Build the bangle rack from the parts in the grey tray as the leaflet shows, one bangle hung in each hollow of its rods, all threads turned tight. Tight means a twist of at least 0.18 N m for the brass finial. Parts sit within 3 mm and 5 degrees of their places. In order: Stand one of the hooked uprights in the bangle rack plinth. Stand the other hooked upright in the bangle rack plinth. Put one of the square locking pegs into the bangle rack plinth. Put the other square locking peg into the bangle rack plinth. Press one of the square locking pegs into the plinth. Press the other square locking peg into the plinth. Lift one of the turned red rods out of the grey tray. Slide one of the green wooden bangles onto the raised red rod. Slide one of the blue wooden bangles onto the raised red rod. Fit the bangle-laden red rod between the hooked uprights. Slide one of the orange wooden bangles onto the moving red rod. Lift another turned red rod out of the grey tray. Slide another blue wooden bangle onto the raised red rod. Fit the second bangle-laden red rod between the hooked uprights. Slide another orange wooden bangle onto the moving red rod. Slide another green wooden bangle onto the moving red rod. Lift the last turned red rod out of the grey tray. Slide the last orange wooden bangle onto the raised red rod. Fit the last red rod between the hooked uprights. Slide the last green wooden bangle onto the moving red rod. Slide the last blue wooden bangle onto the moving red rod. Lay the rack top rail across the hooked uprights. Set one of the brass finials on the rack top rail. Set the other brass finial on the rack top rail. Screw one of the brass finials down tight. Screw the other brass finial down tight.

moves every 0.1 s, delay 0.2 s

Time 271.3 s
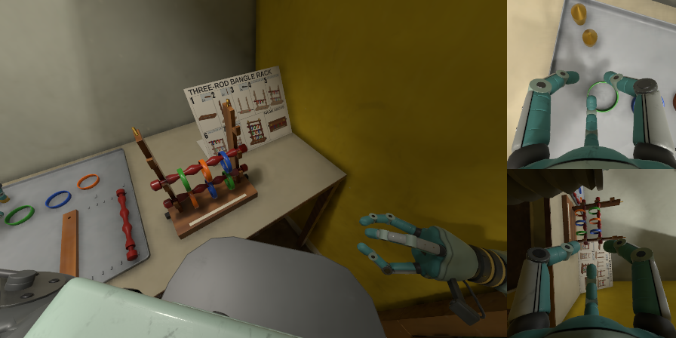C549 R557589286407510535515422561042t500472646i525514647m474515647e644557208 L301620322466588532526476594044t500530647i526485647m474485646e359533255 E512548

hold
hold
R506499491
R513499481e492514467
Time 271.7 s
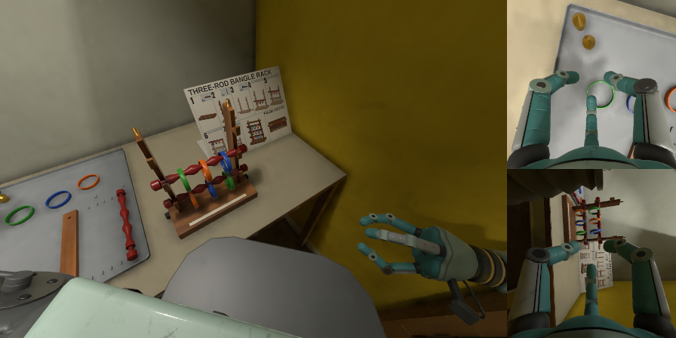C548 R557589286407510535515422561042t500472646i525514647m474515647e644557208 L301616322466588532526477594044t500530647i526485647m474485646e359532254 E512548

R523499465e484516443
R529499456e480505437
R523499464
R510499484
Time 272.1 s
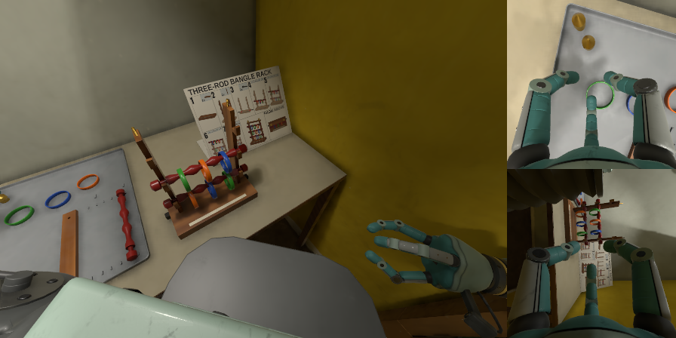C549 R561588280407510535515422561042t500472646i525514647m474515647e642560198 L301616322466588532526477594044t500530647i526485647m474485646e359532253 E512548

R491499514499499501500e511491527
R478499536498499501500e522485558
R474500540e521486565
R479500532e513491552
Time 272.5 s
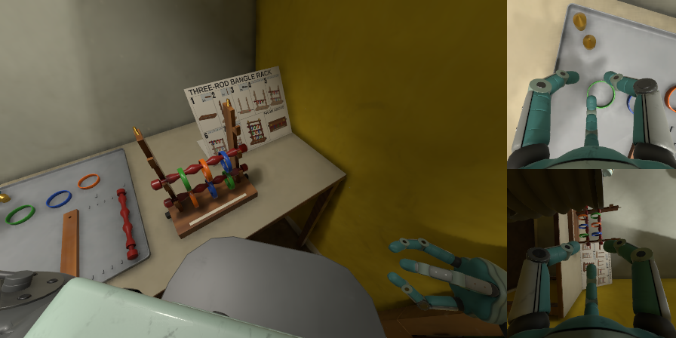C548 R565588274407510536515422561042t500472646i525514647m474515647e639560189 L301616322466588532526476594044t500530647i526485647m474485646e359532254 E512548

R488499517
R495498505500501500500
hold
hold
